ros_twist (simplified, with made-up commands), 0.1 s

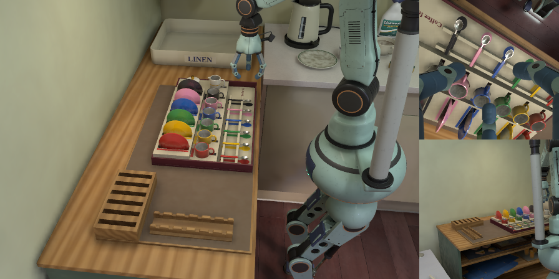R 329 -161 210, -2 1 -100, -2 100 1, 60, tips 0 -38 147, 33 19 147, -33 19 147. Base. Camera 315 1126 940, 9 -77 -63, -99 -12 0

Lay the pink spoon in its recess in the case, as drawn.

twist: {linear: {x: 0.000, y: 0.000, z: 0.000}, angular: {x: 0.00, y: 0.00, z: 0.00}}
gripper: {position: 0.060}
thumb: {thumb_x: 0.000, thumb_y: 0.000, thumb_z: 0.000}
index: {index_x: 0.000, index_y: 0.000, index_z: 0.000}
middle: {middle_x: 0.000, middle_y: 0.000, middle_z: 0.000}
cmd_vel: {linear: {x: 0.000, y: 0.000}, angular: {z: 0.00}}
